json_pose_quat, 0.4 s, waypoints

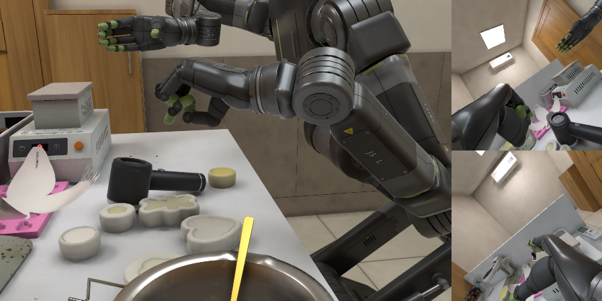R 458 30 280, 40 91 -14, 92 -39 8, 96, tips 15 -12 123, 21 106 124, 4 106 125, -13 107 122, -28 104 102. L 387 343 164, 66 -35 -67, -59 31 -74, 0, tips 21 -44 80, 18 -45 124, 6 -44 74, -10 -40 66, -23 -39 59. Camera 388 927 284, -13 -95 -28, -99 14 -1
{"right": {"position": [0.458, 0.030, 0.280], "rotation": [0.336, -0.614, -0.439, -0.564], "gripper": 0.096, "thumb": [0.015, -0.012, 0.123], "index": [0.021, 0.106, 0.124], "middle": [0.004, 0.106, 0.125], "ring": [-0.013, 0.107, 0.122], "little": [-0.028, 0.104, 0.102]}, "left": {"position": [0.387, 0.343, 0.164], "rotation": [0.211, -0.471, 0.783, -0.347], "gripper": 0.000, "thumb": [0.021, -0.044, 0.080], "index": [0.018, -0.045, 0.124], "middle": [0.006, -0.044, 0.074], "ring": [-0.010, -0.040, 0.066], "little": [-0.023, -0.039, 0.059]}}

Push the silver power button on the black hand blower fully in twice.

{"left": {"position": [0.387, 0.342, 0.163], "thumb": [0.022, -0.045, 0.081], "index": [0.017, -0.048, 0.125], "middle": [0.006, -0.044, 0.075], "little": [-0.022, -0.039, 0.059]}}
